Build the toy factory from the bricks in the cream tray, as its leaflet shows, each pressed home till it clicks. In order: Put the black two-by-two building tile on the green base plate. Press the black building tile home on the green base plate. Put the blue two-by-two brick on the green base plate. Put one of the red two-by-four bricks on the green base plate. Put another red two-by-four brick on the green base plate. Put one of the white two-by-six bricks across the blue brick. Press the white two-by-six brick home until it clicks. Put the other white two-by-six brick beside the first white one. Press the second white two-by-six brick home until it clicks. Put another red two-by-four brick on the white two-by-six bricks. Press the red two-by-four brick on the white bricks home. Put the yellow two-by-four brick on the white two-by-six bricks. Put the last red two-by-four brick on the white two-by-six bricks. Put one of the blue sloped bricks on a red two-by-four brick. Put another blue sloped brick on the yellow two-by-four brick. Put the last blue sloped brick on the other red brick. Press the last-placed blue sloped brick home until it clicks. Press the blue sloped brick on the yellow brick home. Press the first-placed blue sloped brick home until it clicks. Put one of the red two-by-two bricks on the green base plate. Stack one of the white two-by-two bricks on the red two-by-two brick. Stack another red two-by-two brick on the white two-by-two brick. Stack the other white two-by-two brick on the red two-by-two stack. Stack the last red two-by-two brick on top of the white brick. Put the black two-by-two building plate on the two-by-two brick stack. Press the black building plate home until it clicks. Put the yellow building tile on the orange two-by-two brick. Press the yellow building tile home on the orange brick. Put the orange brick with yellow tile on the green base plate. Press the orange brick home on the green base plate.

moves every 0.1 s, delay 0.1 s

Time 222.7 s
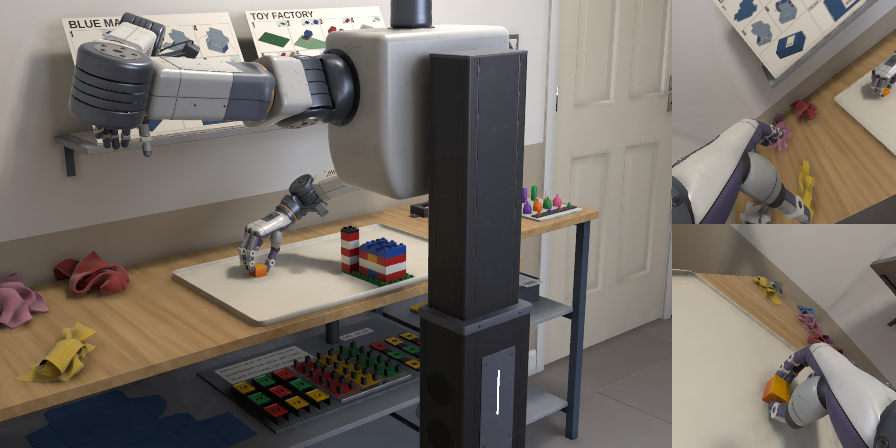C516 R450660723474595482423469445029t515523624i524566626m507567625r490540564l479539558e543590711 L407568623500600500559500419096t515512623i521394624m504394625r487393622l472396602e427530521

R500478500i499492498m500494498r500500497l501500497
R503466501t501514497r500500497e520485519
R508456501r500500497l500500498
R516453503500499500500r500500497l500500498
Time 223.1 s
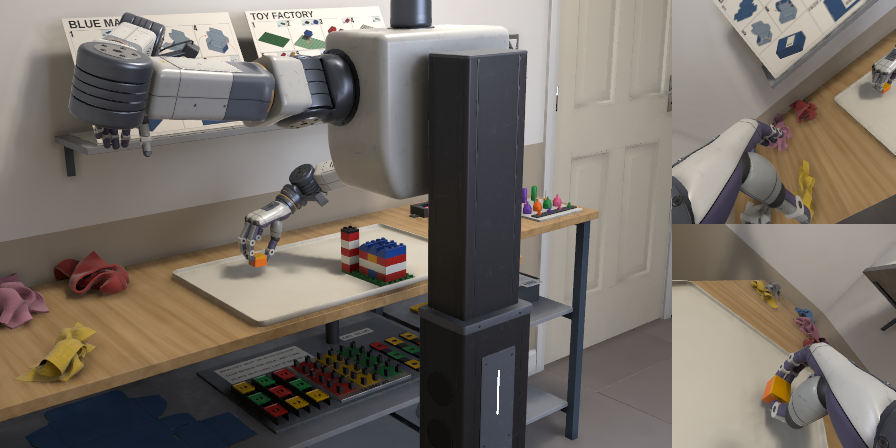C516 R451649723474595482423469445028t515523624i524566626m507567625r490540561l480539555e552584719 L407568623500600500559500419096t515512623i521394624m504394625r487393622l472396602e428530521

R525457504
R533464506t502514497r500501498l500501498
R541471508499499500500e544485515
R546480509e545487510
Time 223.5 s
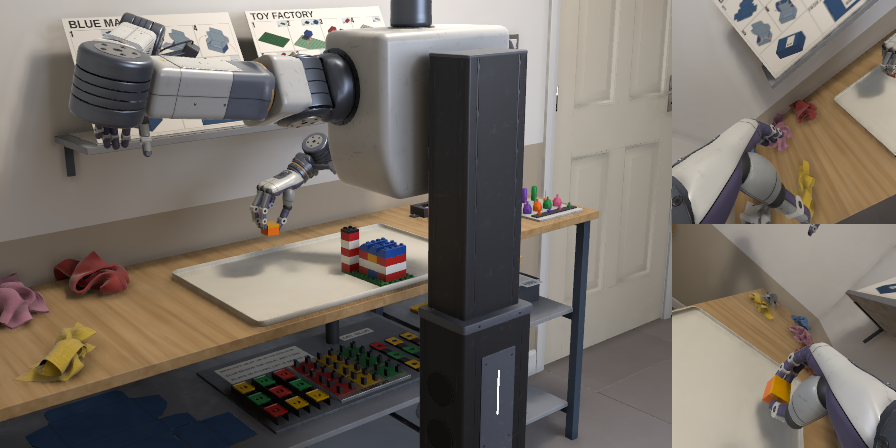C516 R463631725475595482423469444028t515523624i524566626m507567625r491540558l479540552e569577726 L407568623500600500559500419096t515512623i521394624m504394625r487393622l472396602e428530521

R549487509499498500500r499501499l500501499e545490505
R550493509
R551498509
R551501510500499499500r500502499l500501499
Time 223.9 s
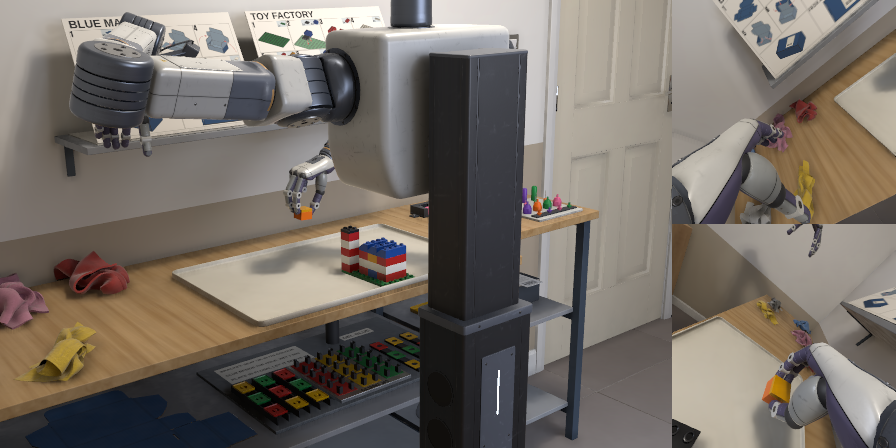C516 R484626729475595481424469443028t515523625i524566626m507567625r490541557l478541551e589574726 L407568623500600500559500419096t515512623i521394624m504394625r487393622l472396602e428530521

R551504510
R550507509500499500500e537492493
R549513509e533493492
R544522508499499500500
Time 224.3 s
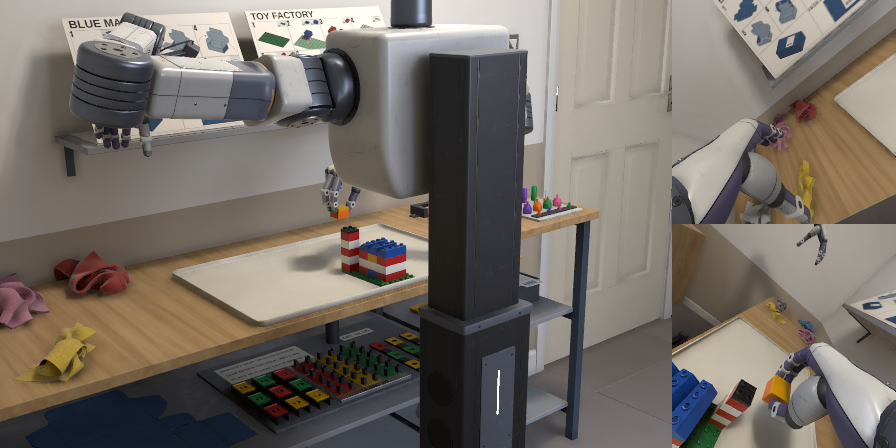C516 R505629733475595481425469442028t515523625i524566626m507567625r490543556l478542551e605571723 L407568623500600500559500419096t515512623i521394624m504394625r487393622l472396602e428530521

R536531507
R522540505500499499500
R508545502
R501541499
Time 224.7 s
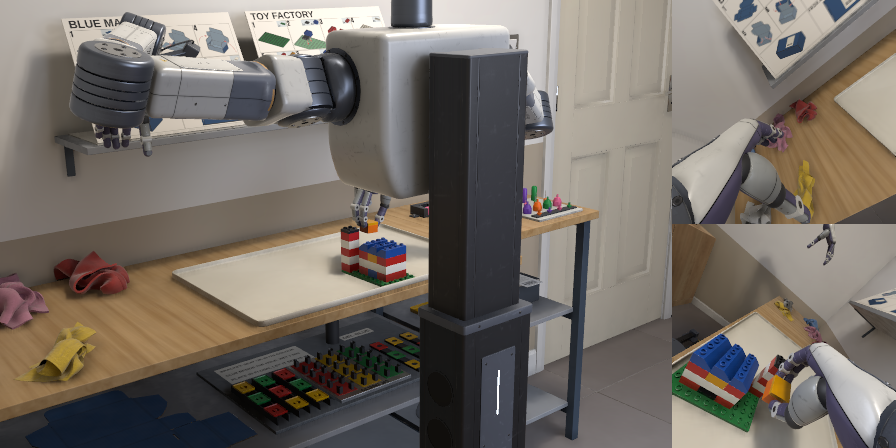C516 R518643735476595481426469441028t515523625i524566626m507567625r490543556l478542551e607576720 L408568623500600500559500419096t515512623i521394624m504394625r487393622l472396602e428530521

R500532500e489513498
R500522500e492508499
R500515500e494506499
hold
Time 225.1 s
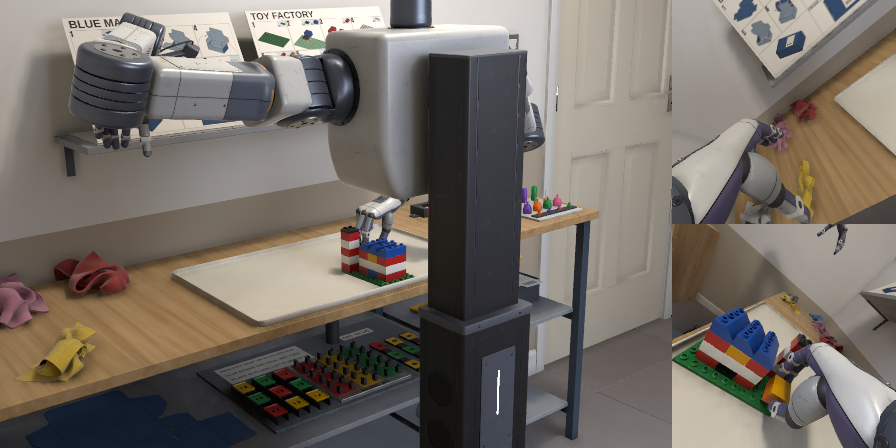C516 R518655735476595480425469441028t515523625i524566626m507567625r490543556l478542551e603581719 L407568623500600500559500419096t515512623i521394624m504394625r487393622l472396602e427530521

R500502500
hold
R500500500
hold
R500502500500502499500
R499503500501503498500
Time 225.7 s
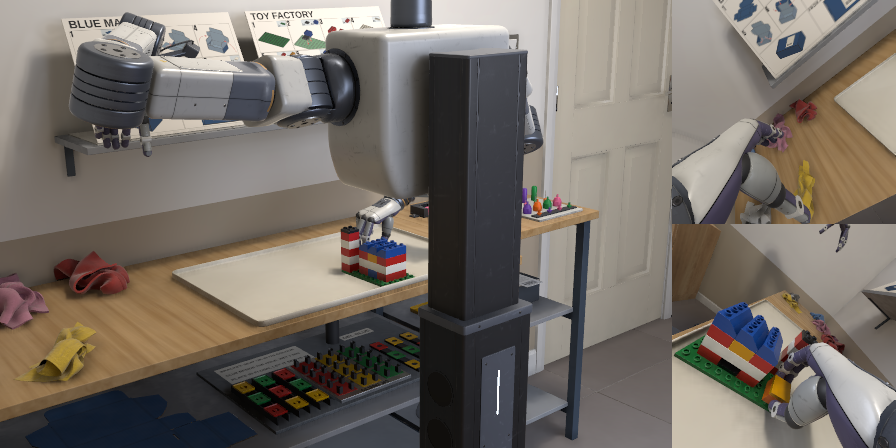C516 R518656735476595481425469441028t515523625i524566626m507567625r490543556l478542551e603581719 L407568623500600500559500419096t515512623i521394624m504394625r487393622l472396602e427530521

R499503500501502498500
R500502500
R500502501
hold
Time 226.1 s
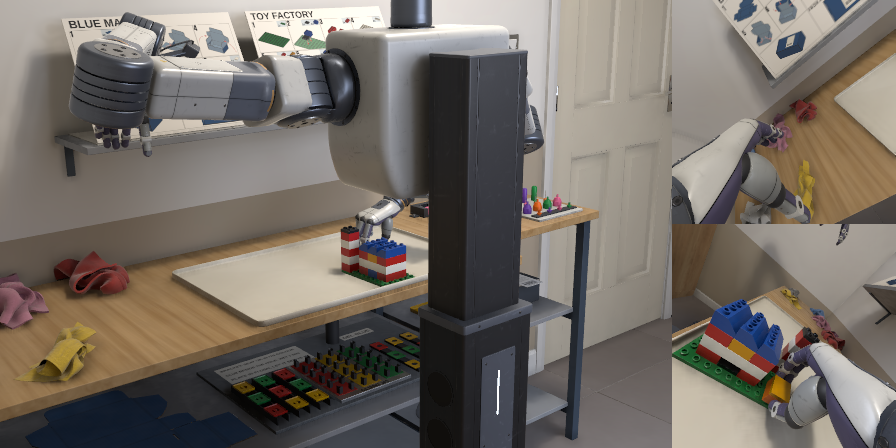C516 R518658735478596482423471443028t515523625i524566626m507567625r490543556l478542551e603581719 L407568623500600500559500419096t515512623i521394624m504394625r487393622l472396602e427530521

R500501501
R499501501
hold
R498501500
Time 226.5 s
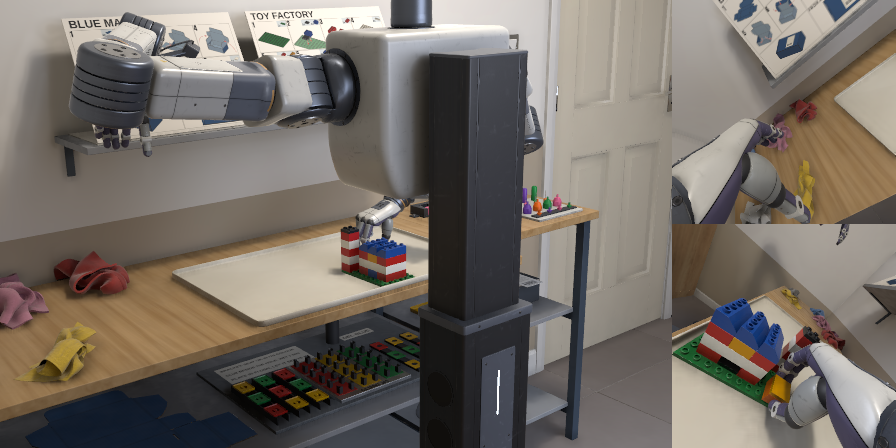C516 R518658735478596482423471443028t516523625i524566626m507567625r490543556l478542551e603582719 L407568623500600500559500419096t515512623i521394624m504394625r487393622l472396602e427530521

R499501499
hold
R500502499
R500502500
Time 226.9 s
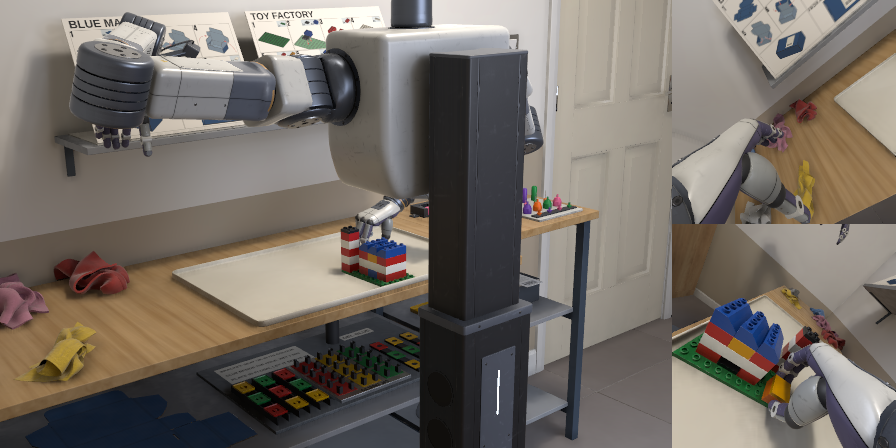C516 R518658735478596482423472443028t516523625i524566626m507567625r490543556l478542551e603582719 L407568623500600500559500419096t515512623i521394624m504394625r487393622l472396602e427530521

R500504500
hold
hold
R500501500
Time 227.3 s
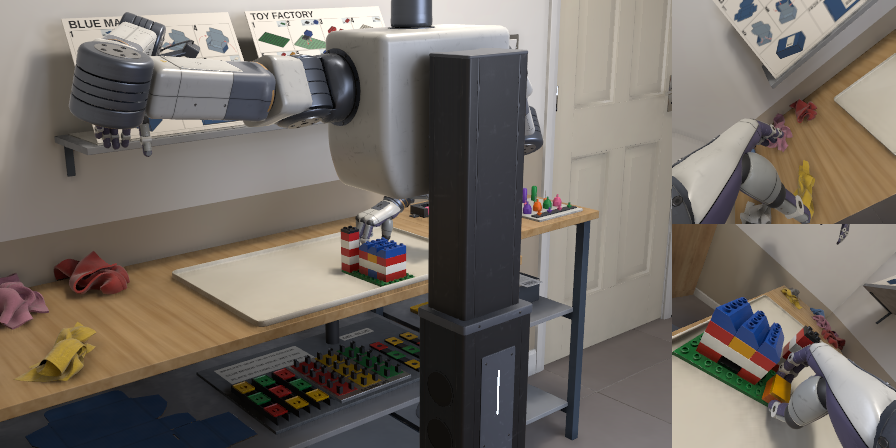C516 R518658735478596482423471443028t516523624i524566626m507567625r490543556l478542551e603582719 L407568623500600500559500419096t515512623i521394624m504394625r487393622l472396602e427530521

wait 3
R500501500
R499500501
Rm499495499
R498501501
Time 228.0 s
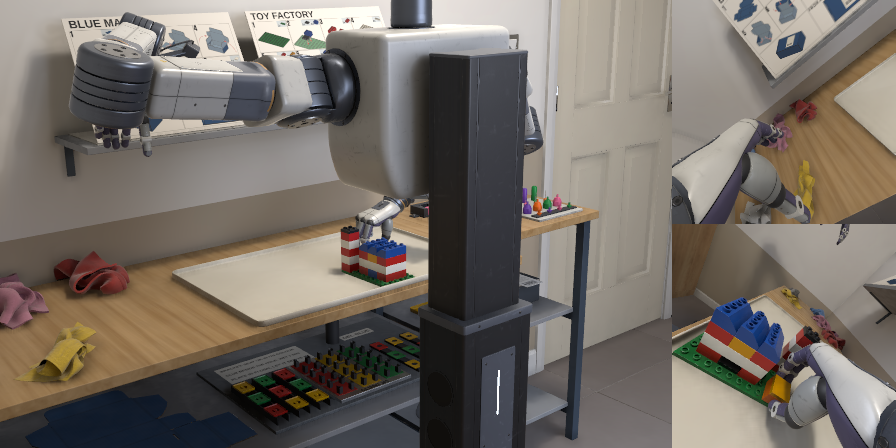C516 R518658735478596482423472443028t516523625i524566626m507567625r490543556l478542551e603582719 L407568623500600500559500419096t515512623i521394624m504394625r487393622l472396602e427530521

R498501500
R498501499
R499502498
hold
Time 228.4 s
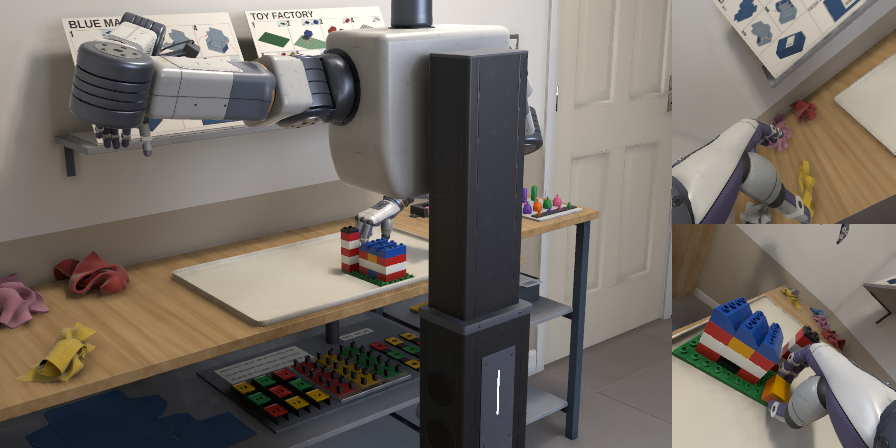C516 R518658735478596482423472443028t516523625i524566626m506567625r490543556l478542551e603582719 L408568623500600500559500419096t515512623i521394624m504394625r487393622l472396602e427530521

R500502499
hold
hold
R499503500
R499505500
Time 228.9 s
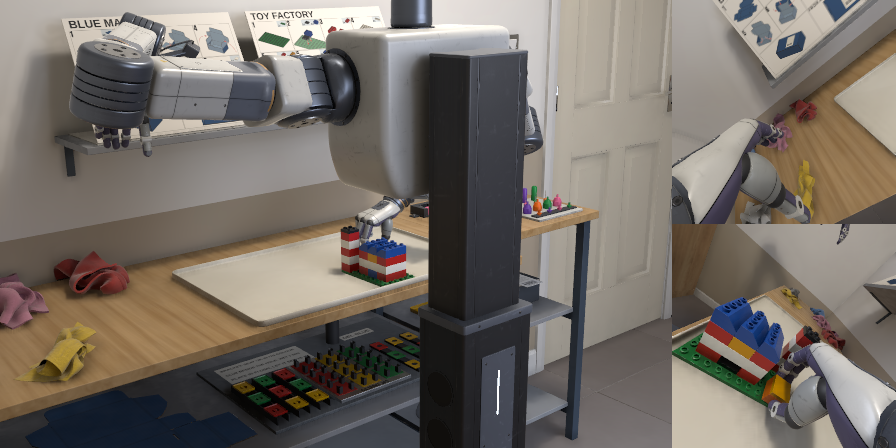C516 R518658735478596482423472443028t516523624i524566626m506567625r490543556l478542551e603582719 L407568623500600500559500419096t515512623i521394624m504394625r487393622l472396602e427530521

hold
R499503499
R499502499
R499501499
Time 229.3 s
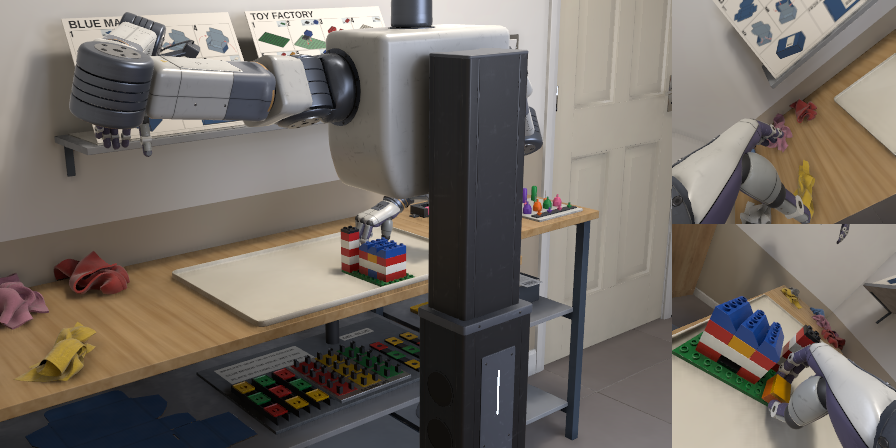C516 R518658735478596482423472443028t516523624i524566626m506567625r490543556l478542551e603582719 L407568623500600500559500419096t515512623i521394624m504394625r487393622l472396602e427530521

hold
hold
R499500500500498500500
R499499500500496500500
hold
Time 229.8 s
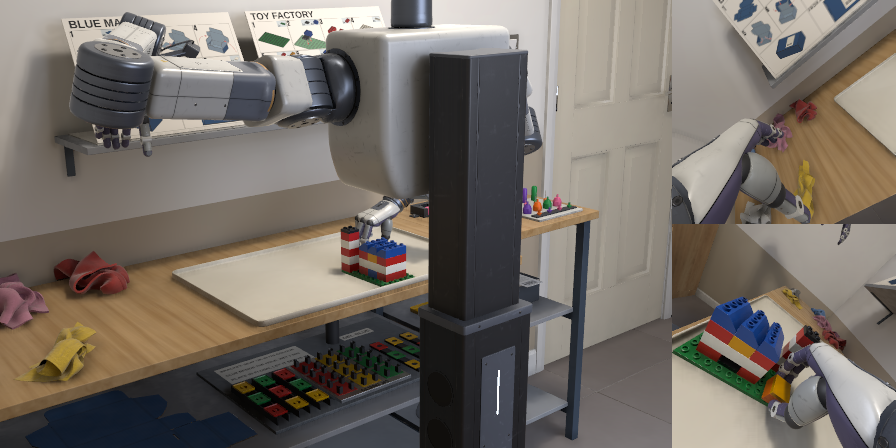C516 R518658735479596482425472441028t516523625i524566626m506566625r490543556l478542551e602582719 L407568623500600500559500419096t515512623i521394624m504394625r487393622l472396602e427530521

R499501500500498501500t499515497i499492498
R499501500
hold
R498501500
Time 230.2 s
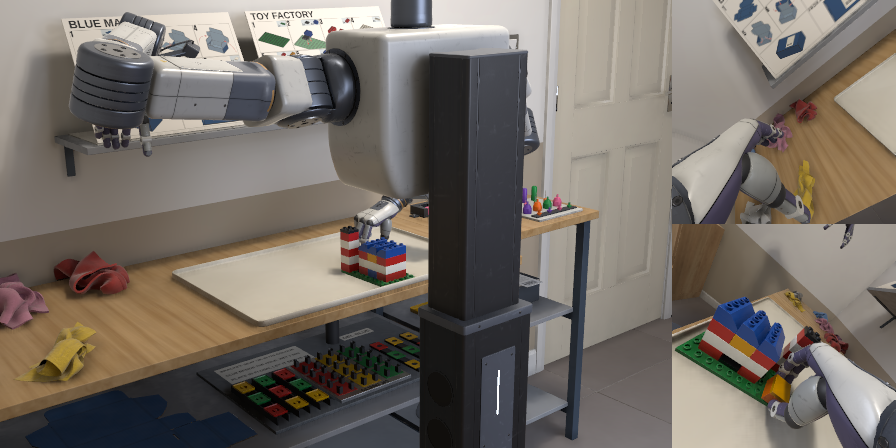C516 R518658735478596481426471439028t516523625i524566626m506566625r490543556l478542551e601582719 L408568623500600500559500419096t515512623i521394624m504394625r487393622l472396602e427530521

R498501499
hold
R500502498
R501502499
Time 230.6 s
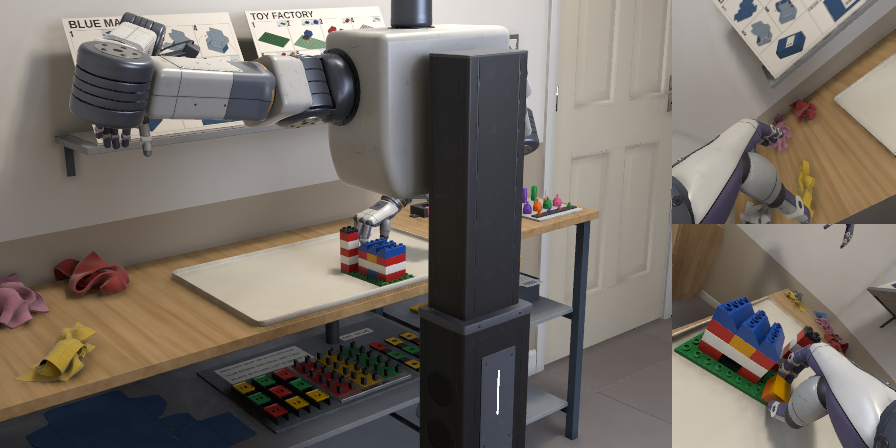C516 R517658735478596482426471439028t516523625i524566626m506566625r490543556l478542551e601582719 L407568623500600500559500419096t515512623i521394624m504394625r487393622l472396602e427530521

R501502500
hold
R500503500
R500504500
R500505500
R500504500
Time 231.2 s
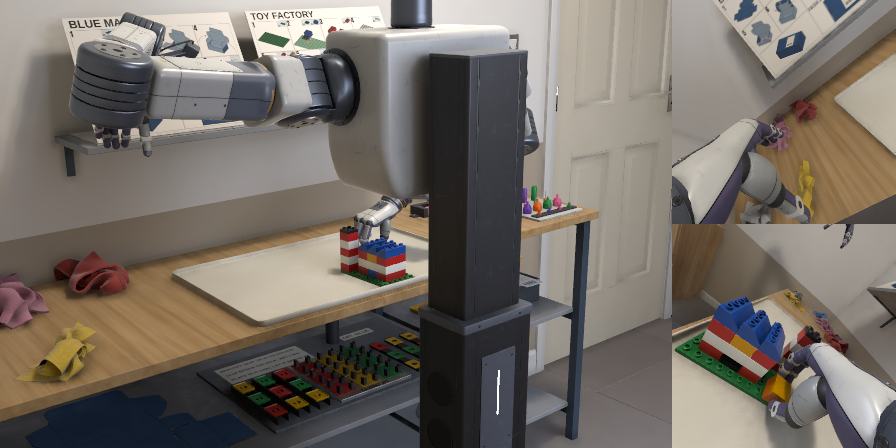C516 R517658735478596482426471439028t516524625i524566626m506567625r490543556l478542551e601583719 L408568623500600500559500419096t515512623i521394624m504394625r487393622l472396602e427530521

R500502500
Rt498514497
hold
hold
R499500500500497500500
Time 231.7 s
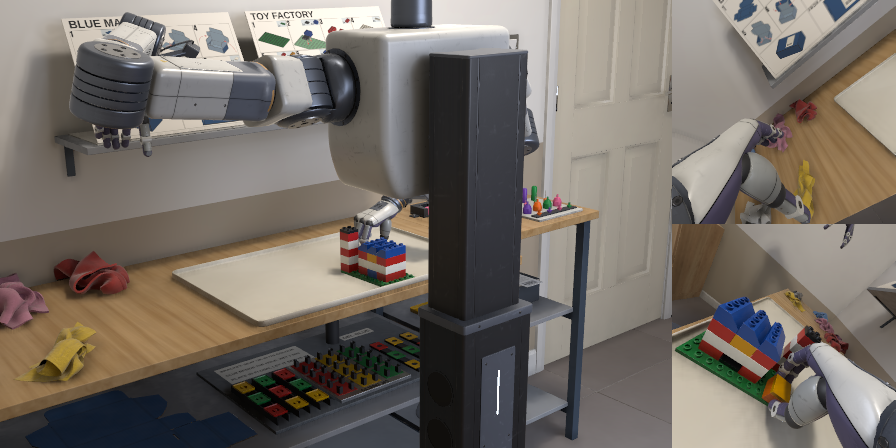C516 R518658735478596482426471439028t516524625i524566626m506567625r490543556l478542551e601583719 L407568623500600500559500419096t515512623i521394624m504394625r487393622l472396602e427530521

R498499500500494500500
hold
R499501500
R500501500
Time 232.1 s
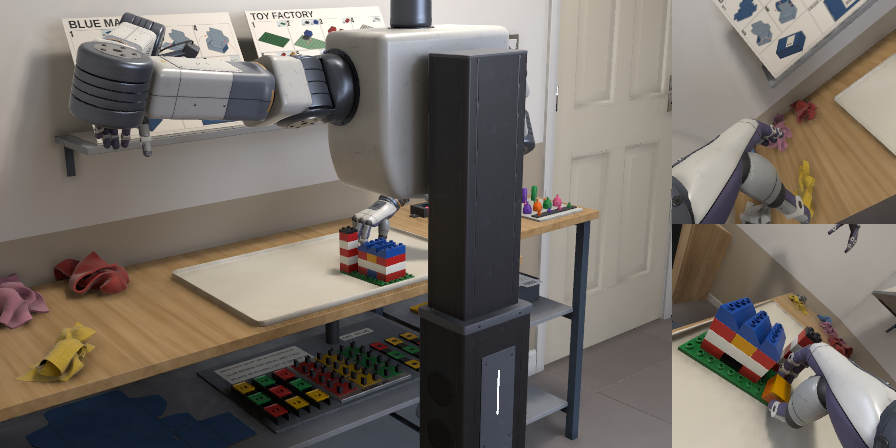C516 R517658735479596480429471436028t516524625i524566626m506567625r490543556l478542551e599583719 L407568623500600500559500419096t515512623i521394624m504394625r487393622l472396602e427530521

R499501501
R498502500500499500500
hold
R499502499
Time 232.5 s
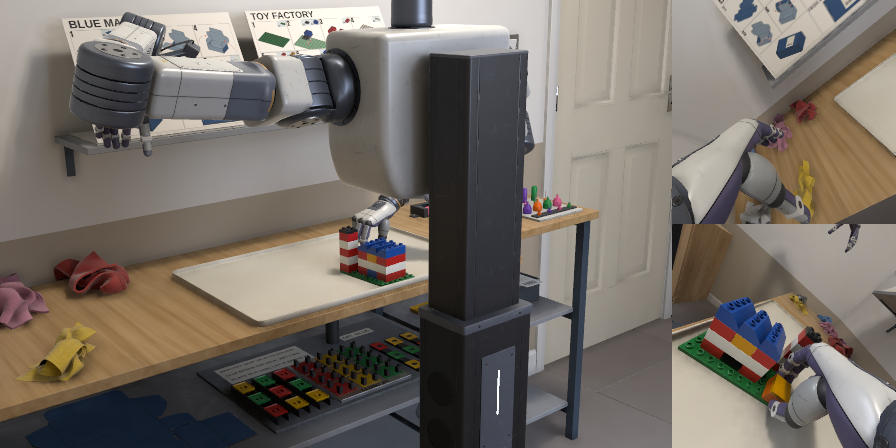C516 R517658735479596480429472435028t516523625i524566626m506566625r490543556l478542551e598583719 L408568623500600500559500419096t515512623i521394624m504394625r487393622l472396602e427530521

R500502498
R501502499
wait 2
R500503500
R499505500
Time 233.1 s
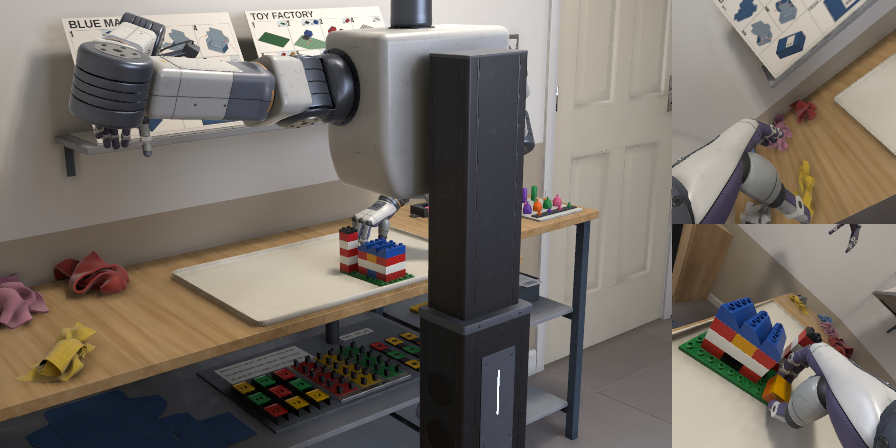C516 R517658735479596481429472435028t516524625i524566626m506566625r490543556l478542551e599583719 L407568623500600500559500419096t515512623i521394624m504394625r487393622l472396602e427530521

hold
R500504499
R500503499e500498501
R500502499t497514497m501496499
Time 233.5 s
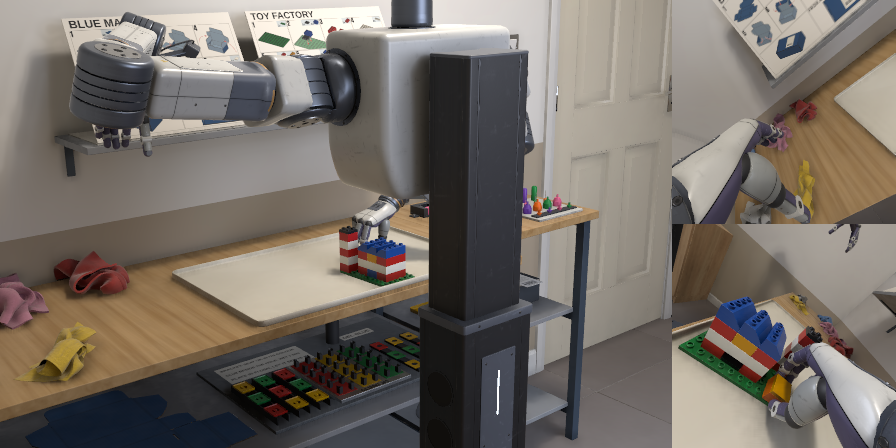C516 R517658735479596481429472435028t516524625i524566626m506566625r490543556l478542551e599583720 L408568623500600500559500419096t515512623i521394624m504394625r487393622l472396602e427530521

hold
hold
R499500500500496500500
R499498500500494500500
